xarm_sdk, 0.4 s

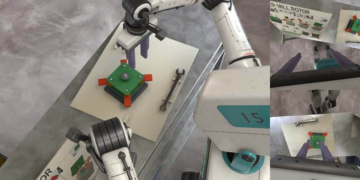R 406 -305 223, 0 0 -100, 52 86 0, 46. L 353 118 346, 0 0 -100, 0 -100 0, 128. Base. Camera 235 343 1221, 14 -47 -87, -97 -23 -3
right.set_servo_cartesian([406.4, -304.7, 222.6, 179.9, 0.2, 148.9])
right.set_gripper_position(307)
left.set_servo_cartesian([353.3, 118.0, 346.3, 179.9, 0.0, -0.1])
left.set_gripper_position(850)
base.move(0.0, 0.0, 0.0)

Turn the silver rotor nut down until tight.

finish()
